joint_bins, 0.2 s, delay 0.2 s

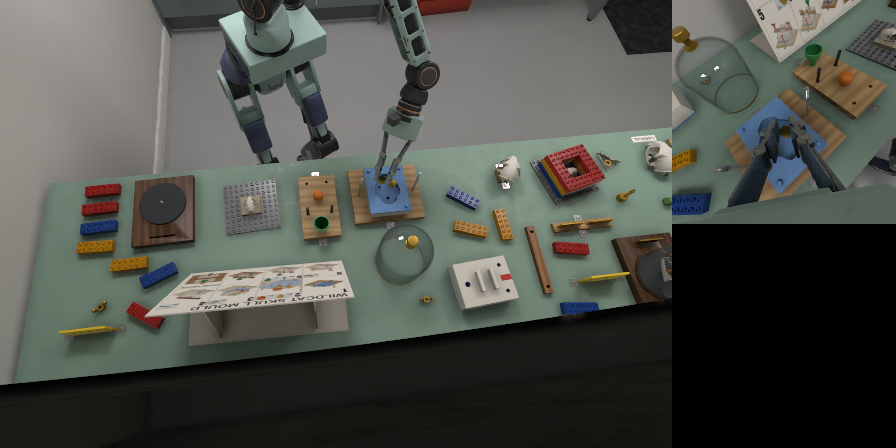R joints -35 40 -11 104 126 -44 124, 578 68 103, 39 -54 -75, -81 -58 0, 18. Torso joints 358. Base. Camera 932 -335 1028, -30 21 -93, 52 86 3

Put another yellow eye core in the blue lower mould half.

128 131 127 128 127 130 130 28 128 128 128 128
